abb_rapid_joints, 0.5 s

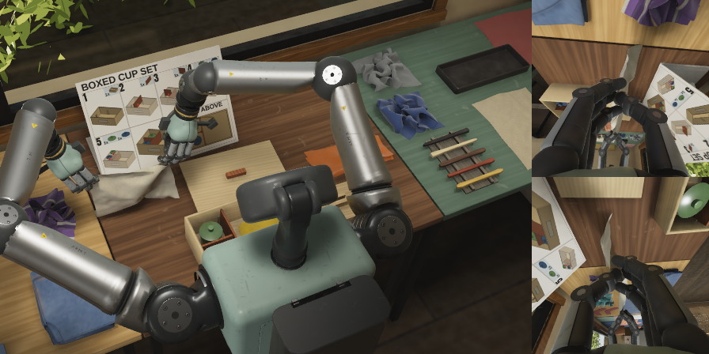R joints 122 9 -117 83 -49 40 -5, 569 72 213, -3 34 -94, -100 -3 2, 0, tips 0 -7 145, 23 -3 145, 0 8 149, -23 -4 145. L joints 127 48 -123 88 -73 40 -49, 572 288 216, 0 -35 -94, 100 1 0, 0, tips 0 2 144, 23 -1 145, 0 -11 149, -23 -1 145. Torso joints 614. Base. Camera -525 382 1554, 55 -30 -78, -42 -91 5
T_ROB_R: MoveAbsJ [122.3,8.5,-116.7,82.8,-48.9,39.7,-4.8], vmax, fine, tool0;
T_ROB_R: g_MoveTo 0.0;
T_ROB_R: Set_thumb [0.0,-7.0,145.5];
T_ROB_R: Set_index [23.0,-3.2,145.0];
T_ROB_R: Set_middle [0.0,8.1,149.2];
T_ROB_R: Set_ring [-23.0,-3.6,144.8];
T_ROB_L: MoveAbsJ [126.7,48.2,-122.7,87.7,-73.0,39.8,-48.8], vmax, fine, tool0;
T_ROB_L: g_MoveTo 0.0;
T_ROB_L: Set_thumb [0.0,1.5,143.5];
T_ROB_L: Set_index [23.0,-1.0,144.8];
T_ROB_L: Set_middle [0.0,-11.4,148.6];
T_ROB_L: Set_ring [-23.0,-0.7,144.9];
Set_torso [613.8];
Set_base [0.0,0.0,0.0];

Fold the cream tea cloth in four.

T_ROB_R: MoveAbsJ [121.1,9.7,-115.6,90.3,-49.4,33.7,-1.1], vmax, fine, tool0;
T_ROB_R: Set_thumb [0.0,1.8,141.7];
T_ROB_R: Set_index [23.0,-3.0,144.7];
T_ROB_R: Set_middle [0.0,-2.8,144.9];
T_ROB_R: Set_ring [-23.0,-3.4,144.8];
T_ROB_L: MoveAbsJ [126.0,52.4,-122.0,96.9,-72.5,34.0,-44.4], vmax, fine, tool0;
T_ROB_L: Set_thumb [0.0,-3.5,140.7];
T_ROB_L: Set_index [23.0,-1.5,145.2];
T_ROB_L: Set_middle [0.0,-1.9,145.3];
T_ROB_L: Set_ring [-23.0,-1.2,145.3];
Set_base [0.0,-0.3,0.0];
